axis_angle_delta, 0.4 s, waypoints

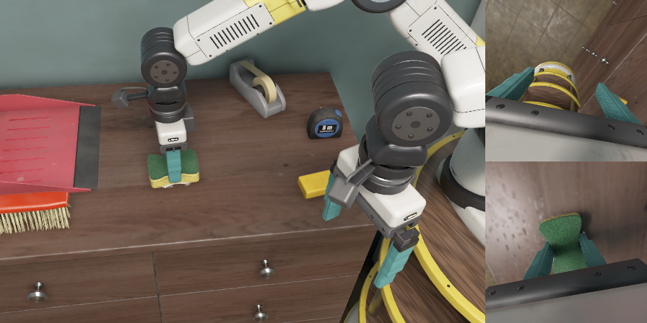R 624 -441 24, -1 0 -100, -26 -97 0, 46. L 510 -50 202, 0 0 -100, 0 -100 0, 110. Camera 870 220 810, -35 -57 -74, -88 48 5

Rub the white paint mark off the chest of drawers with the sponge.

right position: 0.0 0.0 -0.4; rotation: -0.75 -0.67 -0.01 0.2; gripper: 4.4
left position: 0.0 0.0 0.0
